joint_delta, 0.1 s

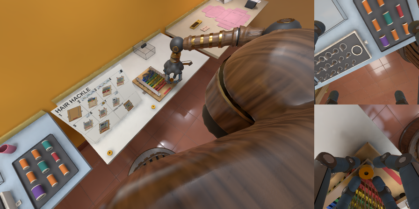R joints 80 89 -112 116 79 -71 -67, 524 -469 69, -1 0 -100, -26 97 0, 42, tips 0 -31 179, 30 0 179, 0 30 179, -31 0 178. L joints 104 91 -76 118 97 -101 135, 413 620 336, 0 0 -100, 50 -87 0, 195, tips 0 110 179, 110 0 179, 0 -110 179, -110 0 179. Torso joints 340. Base. Camera 88 -36 766, 40 -27 -88, -56 -83 0

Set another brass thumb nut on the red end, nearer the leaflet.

R503521516512523495501499t500500500i500500500m500499500r500500500 L500502503499503498500500 T497 B500500500
